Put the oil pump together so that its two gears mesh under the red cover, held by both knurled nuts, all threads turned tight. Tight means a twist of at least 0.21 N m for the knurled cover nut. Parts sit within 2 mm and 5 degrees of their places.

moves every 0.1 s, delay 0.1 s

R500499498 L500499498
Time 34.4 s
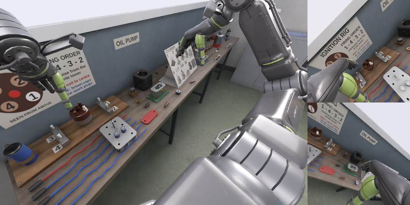C543 R539550369500600500436500577096t515488623i521606624m504606625r487607622l472604602e599553320 L429563323500600501564501424096t515512623i521394624m504394625r487393622l472396602e398527243 E461543

hold
L503500499501500498500
L507502499501499494500
L510504498501498490500e498503499
L514505498502498486500e497502497
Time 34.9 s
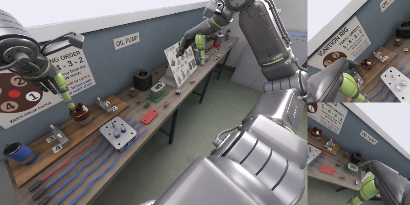C543 R539550369500600500436500577096t515488623i521606624m504606625r487607622l472604602e599553320 L431564323506600501565497424096t515512623i521394624m504394625r487393622l472396602e398528243 E461543

L519505498503497482500e495504496
L523504498502495477500e495506497
L528502497501494473500e494509497
L531499496501492469500e493509495
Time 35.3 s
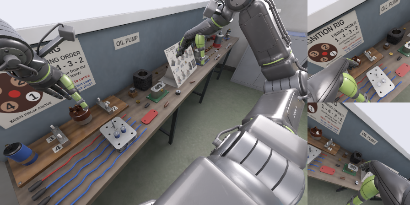C543 R539550369500600500436500577096t515488623i521606624m504606625r487607622l472604602e599553320 L441566323535593506566480428096t515512623i521394624m504394625r487393622l472396602e395530242 E461543

L533495495499490465500e492510494
L534490494497488462500e492512494
L532482494495486458500e491513492
L530476494492484454500e490514490
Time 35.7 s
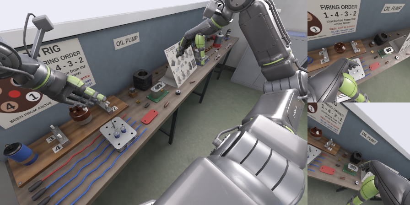C543 R539550369500600500436500577096t515488623i521606624m504606625r487607622l472604602e599553320 L458562322577562514556444439096t515512623i521394624m504394625r487393622l472396602e392534239 E461543

L525469495488482451500e491514491
L518463496484481449500e490516489
L509458498481480446500e490517488
L498456500477480443500e490517486
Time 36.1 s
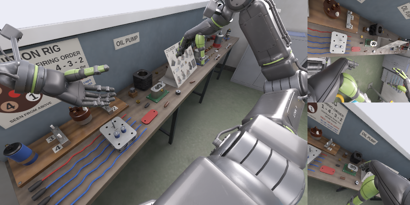C543 R539550369500600500436500577096t515488623i521606624m504606625r487607622l472604602e599553320 L469545322594498534511407465096t515512623i521394624m504394625r487393622l472396602e388541234 E461543

L486457502473481441500e491517486
L474461505470482440500e491519485
L464467508467483438500e491518483
L455477509465485436500e493517484
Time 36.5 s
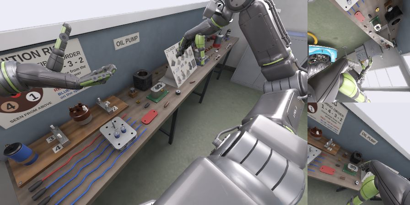C543 R539551369500600500436500577096t515488623i521606624m504606625r487607622l472604602e599554320 L459526325551450570434425495096t515512623i521394624m504394625r487393622l472396602e383548227 E461543

L449487510465486435500
L450497511467487435500
L458506512471489439500
L469513512475490444500
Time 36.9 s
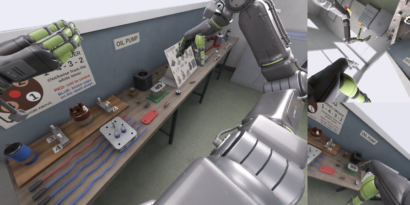C543 R539551370500600500436500577096t515488623i521606624m504606625r487607622l472604602e600554320 L436523332491475596401513494096t515512623i521394624m504394625r487393622l472396602e381555220 E461543

L475520512477489447500
L479528509477489450500
L482536505476490452500
L487540501476490454500
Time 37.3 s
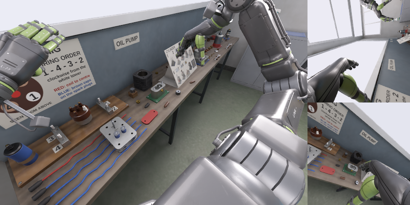C543 R539551370500600500436500577096t515488623i521606624m504606625r487607622l472604602e599554320 L425536336475526593442573464096t515512623i521394624m504394625r487393622l472396602e382565223 E461543

L491539499476489460500
L495533499476488469500
R500498499 L498525499476487477500
L501519498477488483500
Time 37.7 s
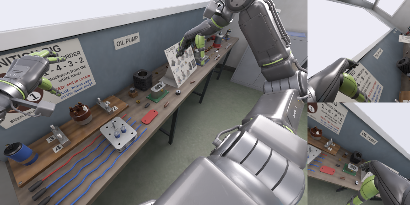C543 R539551370500600500436500577096t515488623i521606624m504606625r487607622l472604602e600554320 L422554336488568572495572431096t515512623i521394624m504394625r487393622l472396602e385571227 E461543

L504516494478489487500e505479518
L504515489478490490500
L505512486479490492500
L506510484481491493500
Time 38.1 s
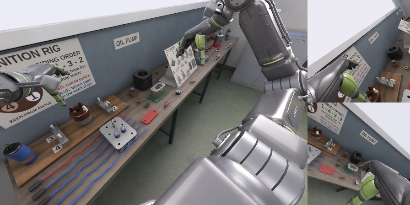C543 R539550370500600500436500577096t515488623i521606624m504606625r487607622l472604602e599553320 L423562332495590544520544413096t515512623i521394624m504394625r487393622l472396602e387563234 E461543

L506508483482492495500e506483512
L506506483483493496500e506483511
L505504483485494497500e505486510
L504503484488494498500
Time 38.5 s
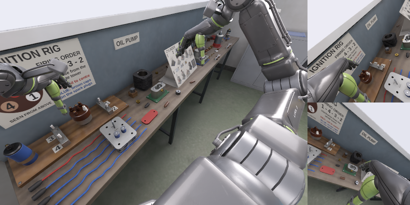C543 R539550370500600500436500577096t515488623i521606624m504606625r487607622l472604602e599553320 L427566325499598518534518408096t515512623i521394624m504394625r487393622l472396602e389556240 E461543

L504501486490495499500
L503500488491497500500
L502500490493498500500
L502499492495498500500
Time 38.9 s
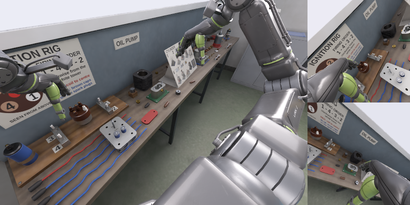C543 R539550370500600500436500577096t515488623i521606624m504606625r487607622l472604602e599553320 L428568319500600503540503409096t515512623i521394624m504394625r487393622l472396602e391552242 E461543

L501499495
hold
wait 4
L500498497
hold
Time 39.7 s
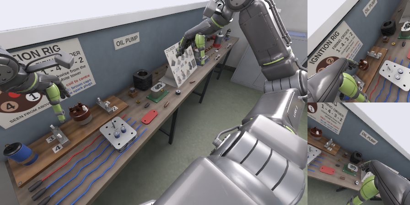C543 R539550370500600500436500577096t515488623i521606624m504606625r487607622l472604602e599553320 L429568318500600500542500409096t515512623i521394624m504394625r487393622l472396602e392551243 E461543

hold
hold
B500498500
B500494501
B500489503
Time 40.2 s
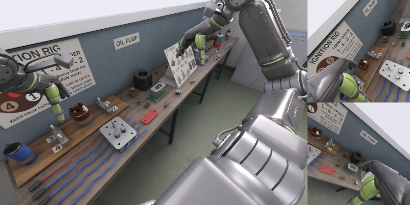C543 R539550370500600500436500577096t515488623i521606624m504606625r487607622l472604602e600553320 L429567317500600500542500409096t515512623i521394624m504394625r487393622l472396602e392551243 E461543

B500483504
L501499500 B500478505
B500472506
B500467507
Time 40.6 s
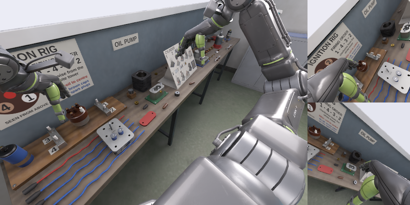C543 R539550370500600500436500577096t515488623i521606624m504606625r487607622l472604602e600553321 L429567317500600500542500409096t515512623i521394624m504394625r487393622l472396602e393551244 E461543

B500463508
B500459509
B501455510
B501451511
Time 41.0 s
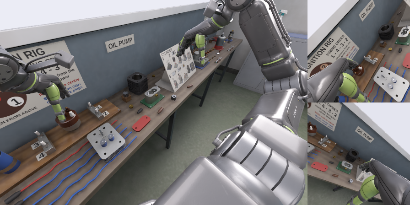C543 R539550370500600500436500577096t515488623i521606624m504606625r487607622l472604602e600553321 L429567317500600500542500409096t515512623i521394624m504394625r487393622l472396602e392551244 E461543

B500448512
B500446512
B501444512
B501442513
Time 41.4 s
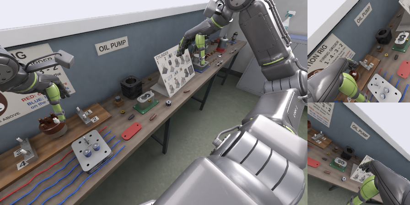C543 R539550370500600500436500577096t515488623i521606624m504606625r487607622l472604602e600553320 L429567317500600500542500409096t515512623i521394624m504394625r487393622l472396602e392551243 E461543

B501441514
B501441513
B500441513
B500441513
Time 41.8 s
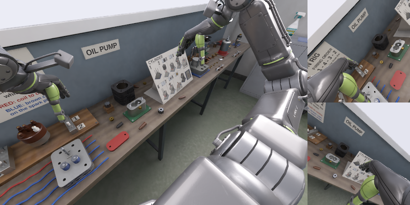C543 R539550370500600500436500577096t515488623i521606624m504606625r487607622l472604602e599553320 L429567317500600500542500409096t515512623i521394624m504394625r487393622l472396602e392551243 E461543

B501442513
B501444512
B500446512
B500449512
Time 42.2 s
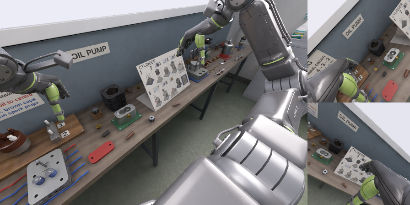C543 R539550369500600500436500577096t515488623i521606624m504606625r487607622l472604602e599553320 L428567317500600500542500409096t515512623i521394624m504394625r487393622l472396602e391551243 E461543

B501452511
B501455510
B500459509
B500463508
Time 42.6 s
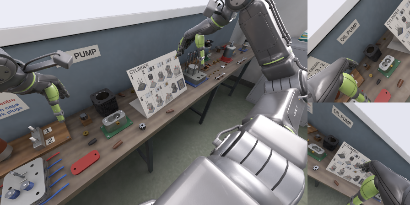C543 R538550369500600500436500577096t515488623i521606624m504606625r487607622l472604602e599553320 L428567317500600500542500409096t515512623i521394624m504394625r487393622l472396602e391551243 E461543

B500468507
B500473506
B500478505
B500483504
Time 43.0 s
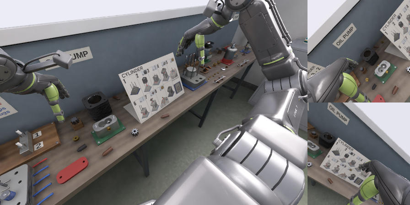C543 R538550369500600500436500577096t515488623i521606624m504606625r487607622l472604602e599553320 L428567317500600500542500409096t515512623i521394624m504394625r487393622l472396602e391551242 E461543

B500489503
B500495501
hold
hold
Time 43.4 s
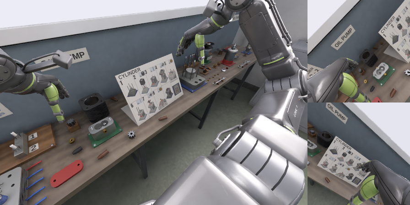C543 R538550369500600500436500577096t515488623i521606624m504606625r487607622l472604602e599553320 L428567317500600500542500409096t515512623i521394624m504394625r487393622l472396602e391551242 E461543

hold
hold
hold
hold
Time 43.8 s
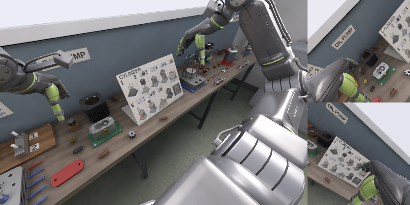C543 R539550370500600500436500577096t515488623i521606624m504606625r487607622l472604602e600553320 L429567317500600500542500409096t515512623i521394624m504394625r487393622l472396602e392551243 E461543

L499499498i501500500r500511501l500502501
Li502500500m501500500r500542494l502524507
Lm502500500r502564467l506554496
Li502500500r503552448l507562468
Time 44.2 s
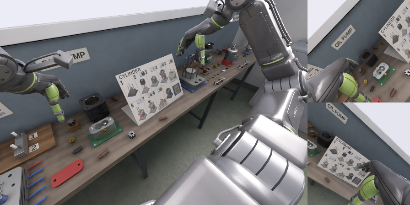C543 R539550369500600500436500577096t515488623i521606624m504606625r487607622l472604602e599553320 L428567317500600500542500409096t515512623i522395624m504394625r487409622l472402605e392551243 E461543

Lr502525456l504538454
Ll502512463
Lr500500495l500499483
Lt500499500i500501500m500501500r500499495l501500494
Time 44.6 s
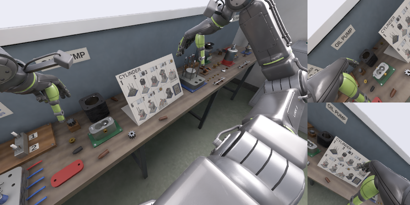C543 R539550370500600500436500577096t515488623i521606624m504606625r487607622l472604602e599553320 L428567317500600500542500409096t515512623i524395624m506394625r490461571l478461565e392551243 E461543

L495504501t500488501i500515501m500512500
L488512505i500515501
L482520511t500486501i500513500m500512500
L477526517t500488500i500511500m500512500
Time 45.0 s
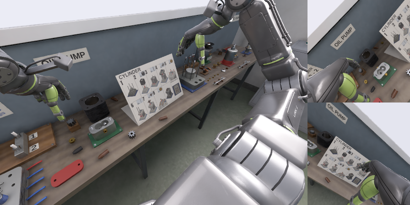C543 R539550370500600500436500577096t515488623i521606624m504606625r487607622l472604602e599553320 L426570319500600500542500409083t515503624i524407626m506403625r490460567l479461560e391553242 E461543

L474530520t500487500i500512500m500512500
L473532520501500500500t500488500i500505500m500512500
L473532521t500495500i500505500m500505500
L473532521t500497500m500505500
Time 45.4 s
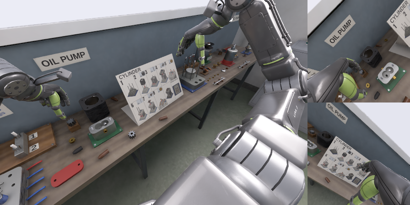C543 R539550370500600500436500577096t515488623i521606624m504606625r487607622l472604602e600553320 L415583327500600500541500409055t515488624i524419625m506417625r490460567l479461559e391561241 E461543

L473532521t500498500m500502500
L473532521501500500500t501487498i499507499m500507498r500500497l500499498
L473533521t500495500i500503500m500503500r500500499l500499500e507509507
L473533521t500501500i500499500m501500500l500500501
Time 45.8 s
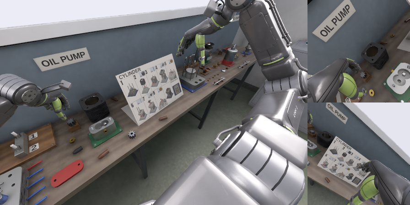C543 R539550369500600500436500577096t515488623i521606624m504606625r487607622l472604602e600553320 L403598337500600500541500409046t515483624i524423625m506422625r490460566l479461559e393567243 E461543

L475532520r500500501
L478534519m500498500
L483531514
L489526508501500500500
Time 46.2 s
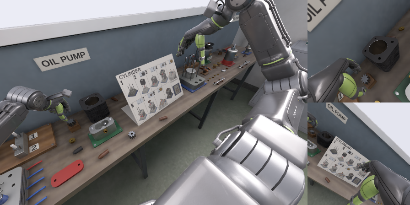C543 R539550369500600500436500577096t515488623i521606624m504606625r487607622l472604602e600553320 L392614346500600499541499409046t515483624i524422625m507422625r490460566l479461560e398572248 E461543

L495517503
hold
L500499499
L500498499
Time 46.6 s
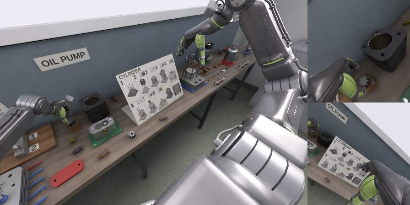C543 R539550369500600500436500577096t515488623i521606624m504606625r487607622l472604602e600553320 L388622349500600500541500409047t515484624i524422625m506422625r490460566l479461560e401575250 E461543

hold
hold
L501502498
L501506497500501500500
L501510497
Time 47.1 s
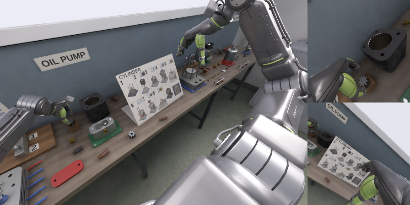C543 R539550369500600500436500577096t515488623i521606624m504606625r487607622l472604602e600553320 L389623349500600500541500409047t515484624i524422625m506422625r490460566l479461560e401575250 E461543

L500511498t500495500i500505500m500505500
L500508499
L500504499t500495500i500505500
Lt500496500i500505500m500505500
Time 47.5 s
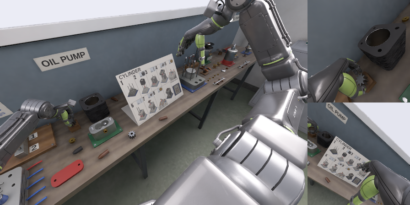C543 R539550369500600500436500577096t515488623i521606624m504606625r487607622l472604602e600553320 L389627348500600500540500408039t515480624i524426625m506426625r490460566l479461560e402577249 E461543

Lt500496500i500505500
Li500505500m500504500
L500499499t500501500i500505500m500504500
Li500505500m500504500
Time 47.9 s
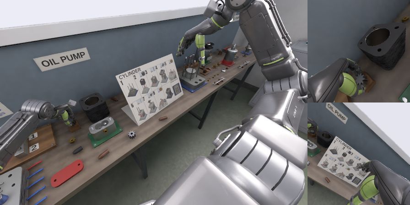C543 R539550369500600500436500577096t515488623i521606624m504606625r487607622l472604602e600553320 L389628348500600500540500408031t515477624i524432625m506431625r490460566l479461560e402577249 E461543

Lt500502500i500499500m500504500
L500499498i500499500m500505500
Lm500505500
Lt500494499i500505499m500501499l500500499
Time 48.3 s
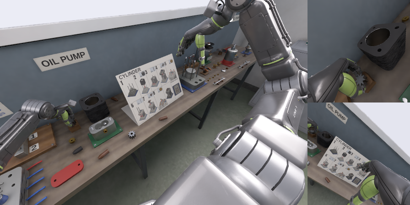C543 R539550369500600500436500577096t515488623i521606624m504606625r487607622l472604602e600553320 L389628348500600500540500408031t515479624i524433626m506435625r490460566l479461560e402577249 E461543

Lt500489498i499507499m500502498r500500497l501500497
Lt500491499i499505499
Lt501491499i499504499m500504499r500500497
Lt501490498i500505498m500505498r500500497l501500497
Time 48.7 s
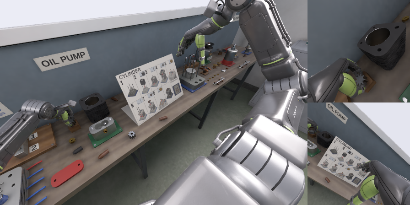C543 R539550369500600500436500577096t515488623i521606624m504606625r487607622l472604602e600553320 L389628348500600500540500408027t515477624i523435625m506435625r490460563l479461557e402578249 E461543

Li500506498
Lt501488497i499507498m500506498r500500497
Li499507499r500500497l500500498
hold
L500497499t502488498r500499497l500499498
L500487499
